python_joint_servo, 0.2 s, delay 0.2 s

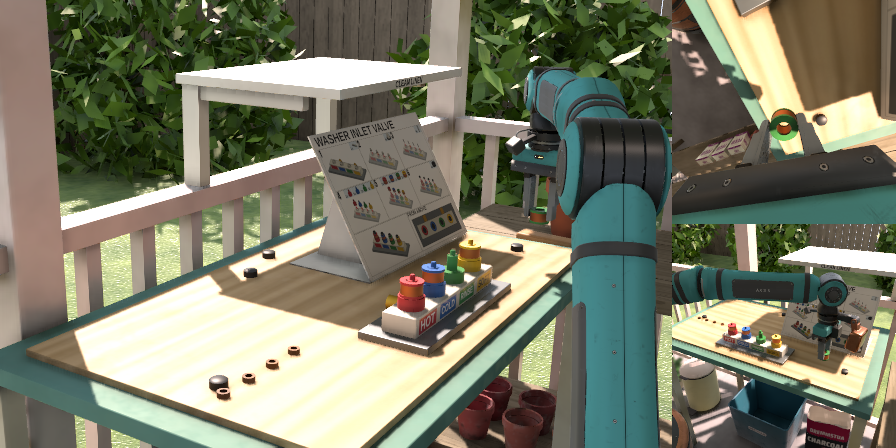R joints 37 24 68 0 88 34, 729 -498 116, 0 0 -100, 94 33 0, 35. Base. Camera -384 609 517, 83 -49 -27, -51 -86 2
arm.servo_j([0.641, 0.412, 1.189, 0.000, 1.533, 0.590])
arm.gripper.move(0.035)
base.move(0.000, 0.000, 0.000)

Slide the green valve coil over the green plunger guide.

arm.servo_j([0.560, 0.258, 1.349, 0.001, 1.531, 0.670])
arm.gripper.move(0.032)
